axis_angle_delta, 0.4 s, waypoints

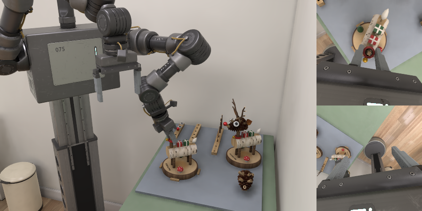R 527 4 1353, 0 0 -100, 0 -100 0, 110. L 350 308 1028, 1 42 -91, 100 -2 0, 30. Base. Camera 1314 -322 1662, -80 47 -38, 51 86 -2

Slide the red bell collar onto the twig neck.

right position: 0.0 0.0 0.0
left position: -0.1 0.0 0.9; gripper: 2.5
base: 0.0 0.0 0.0
